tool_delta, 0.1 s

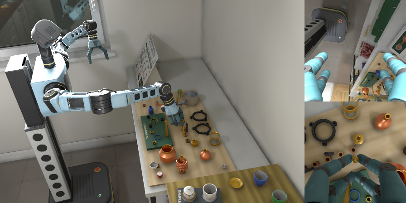R 65 968 1180, 34 94 -8, -20 -1 -98, 4, tips 19 -11 130, 19 10 131, -19 4 130, -19 -5 130. L -420 852 1743, 13 94 -32, 93 0 38, 99, tips 19 58 131, 19 -57 131, -19 -57 131, -19 57 131. Base. Camera 1110, -4 57 82, 100 8 0

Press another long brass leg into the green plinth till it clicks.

R447519463500499500496t500530481i500457464m500461464r500539465 L500499500500500500501t500500500i500500500m500500500r500500500
